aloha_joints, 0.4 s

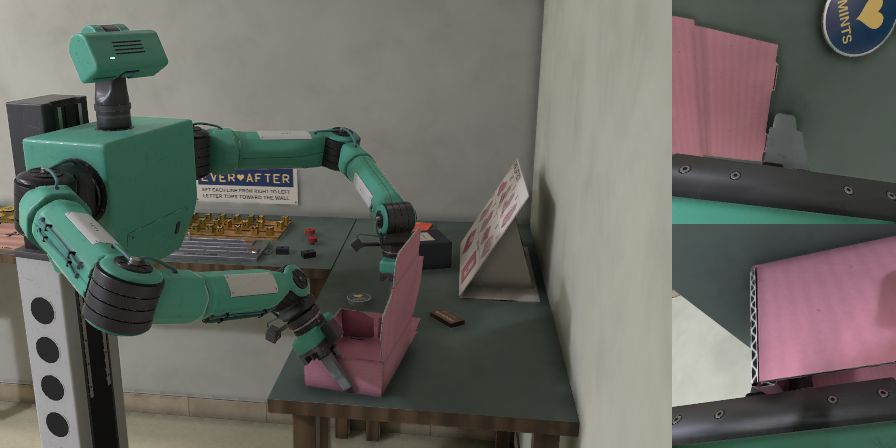R joints 82 37 -105 111 -141 69 -92, 617 -127 24, 58 2 -81, -3 100 0, 10. L joints 86 46 -102 97 -95 75 -126, 599 254 23, 1 -1 -100, -3 100 -1, 0. Torso joints 589. Base. Camera 1064 -1329 714, -34 89 -29, 93 36 -1
[1.498, 0.810, -1.773, 1.701, -1.655, 1.310, -2.207, 0.00, 1.428, 0.640, -1.825, 1.943, -2.458, 1.207, -1.612, 0.09, 0.589, 0.000, 0.000, 0.000]

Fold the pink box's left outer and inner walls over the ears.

[1.472, 0.781, -1.778, 1.684, -1.674, 1.290, -2.184, 0.00, 1.408, 0.637, -1.836, 1.932, -2.503, 1.196, -1.591, 0.08, 0.589, 0.000, 0.000, 0.001]
